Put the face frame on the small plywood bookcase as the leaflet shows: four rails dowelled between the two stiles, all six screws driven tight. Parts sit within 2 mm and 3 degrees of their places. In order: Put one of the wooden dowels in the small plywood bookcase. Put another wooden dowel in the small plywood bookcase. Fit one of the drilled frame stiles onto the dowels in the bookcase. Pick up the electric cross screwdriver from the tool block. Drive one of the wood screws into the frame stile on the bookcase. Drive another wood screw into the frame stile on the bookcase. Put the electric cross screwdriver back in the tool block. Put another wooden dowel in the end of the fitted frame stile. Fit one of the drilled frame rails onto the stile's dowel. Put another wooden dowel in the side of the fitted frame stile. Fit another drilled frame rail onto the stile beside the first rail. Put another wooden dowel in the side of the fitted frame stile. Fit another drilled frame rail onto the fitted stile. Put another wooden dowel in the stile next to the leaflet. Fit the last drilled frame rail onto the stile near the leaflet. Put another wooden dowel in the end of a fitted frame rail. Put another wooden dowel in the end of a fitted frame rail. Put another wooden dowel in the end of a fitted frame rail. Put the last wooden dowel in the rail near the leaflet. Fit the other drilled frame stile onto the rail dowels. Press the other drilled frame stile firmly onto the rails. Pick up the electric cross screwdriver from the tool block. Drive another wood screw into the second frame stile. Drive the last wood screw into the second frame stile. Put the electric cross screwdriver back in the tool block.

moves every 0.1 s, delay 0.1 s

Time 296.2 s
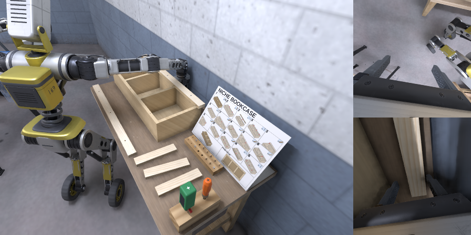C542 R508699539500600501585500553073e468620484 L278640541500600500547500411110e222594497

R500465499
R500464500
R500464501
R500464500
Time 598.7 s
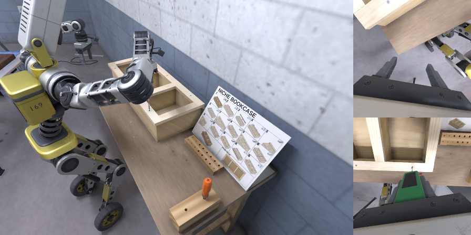C542 R466628446501600500573500432042e470584375 L358644541497600496486495401077e290605542

R501514500
hold
R502514500
R502514500
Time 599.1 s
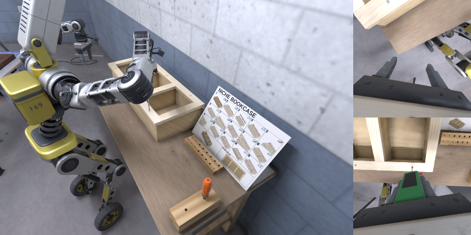C542 R465629446500600499573499432042e470584375 L358644541497600496486495401077e290606542

hold
R502514500
R502514500
R502514501
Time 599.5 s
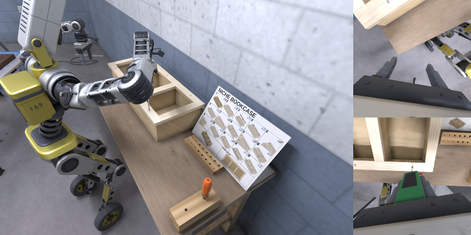C542 R465629446500600499574499432042e470584375 L358644541497600496486495401077e290606542

R502514501
hold
R502514500
hold
